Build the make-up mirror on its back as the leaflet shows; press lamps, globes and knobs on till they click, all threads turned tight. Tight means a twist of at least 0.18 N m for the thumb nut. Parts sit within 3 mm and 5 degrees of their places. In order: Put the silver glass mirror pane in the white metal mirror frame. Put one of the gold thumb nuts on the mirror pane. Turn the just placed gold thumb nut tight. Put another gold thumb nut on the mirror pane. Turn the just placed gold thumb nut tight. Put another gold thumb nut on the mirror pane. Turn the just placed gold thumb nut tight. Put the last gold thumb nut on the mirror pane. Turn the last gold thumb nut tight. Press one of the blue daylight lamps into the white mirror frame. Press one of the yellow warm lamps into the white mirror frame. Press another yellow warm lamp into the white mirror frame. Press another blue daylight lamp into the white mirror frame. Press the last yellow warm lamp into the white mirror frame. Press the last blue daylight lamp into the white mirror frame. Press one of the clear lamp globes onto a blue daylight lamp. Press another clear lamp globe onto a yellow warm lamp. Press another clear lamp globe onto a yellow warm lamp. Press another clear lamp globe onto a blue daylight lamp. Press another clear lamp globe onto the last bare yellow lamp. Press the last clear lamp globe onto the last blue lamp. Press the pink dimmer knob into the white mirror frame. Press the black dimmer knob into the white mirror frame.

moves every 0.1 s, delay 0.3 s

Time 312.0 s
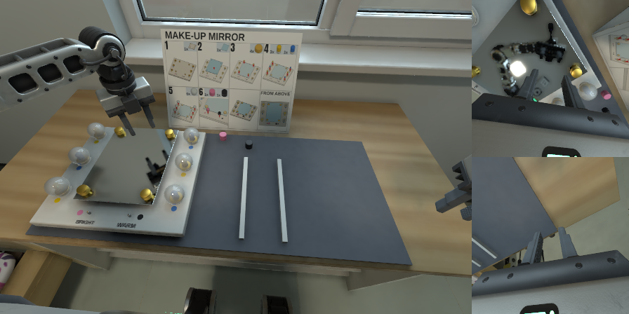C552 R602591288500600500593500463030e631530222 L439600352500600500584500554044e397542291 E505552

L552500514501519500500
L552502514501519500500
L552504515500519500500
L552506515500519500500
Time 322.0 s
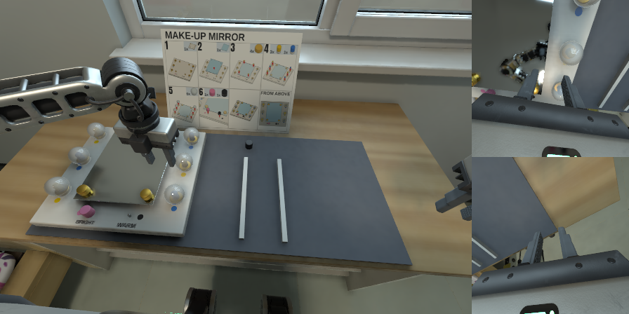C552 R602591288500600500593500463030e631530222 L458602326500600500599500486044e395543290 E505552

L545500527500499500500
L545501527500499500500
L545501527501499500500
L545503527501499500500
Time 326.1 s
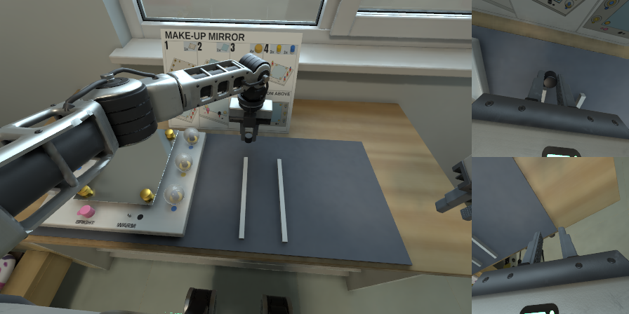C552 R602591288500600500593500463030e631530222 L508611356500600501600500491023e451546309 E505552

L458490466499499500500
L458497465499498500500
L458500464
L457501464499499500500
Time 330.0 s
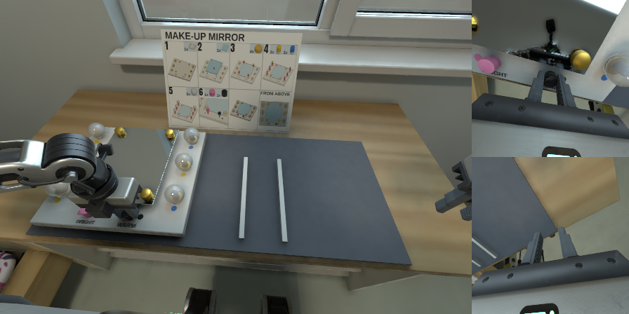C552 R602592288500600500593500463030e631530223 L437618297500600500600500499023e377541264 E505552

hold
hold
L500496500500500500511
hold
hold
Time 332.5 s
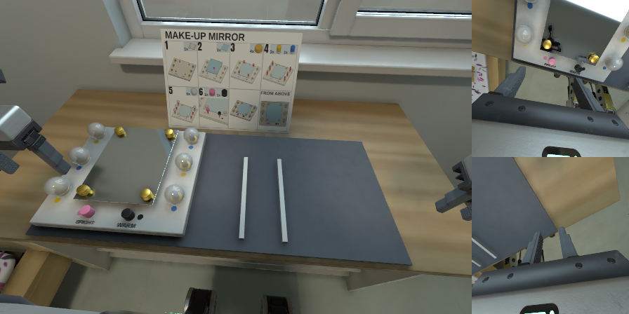C552 R602591288500600500593500463030e631530222 L410579302500600500600500499088e371527241 E505552

hold
hold
hold
hold
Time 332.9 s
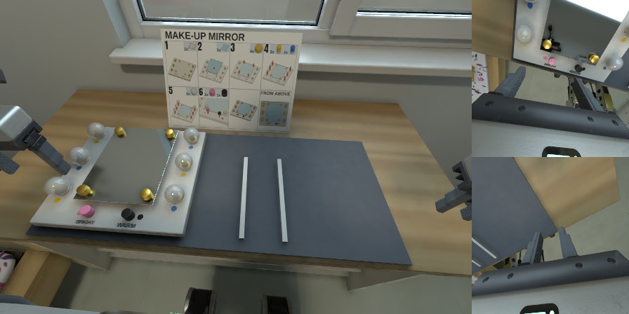C552 R602591288500600500593500463030e631530222 L410579302500600500600500499088e371527241 E505552

hold
hold
hold
hold
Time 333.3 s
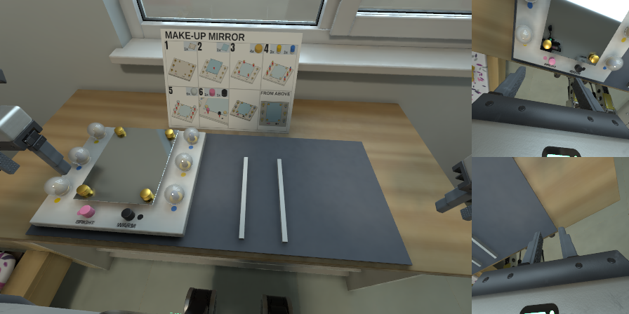C552 R602591288500600500593500463030e631530222 L410579302500600500600500499088e371527241 E505552

done
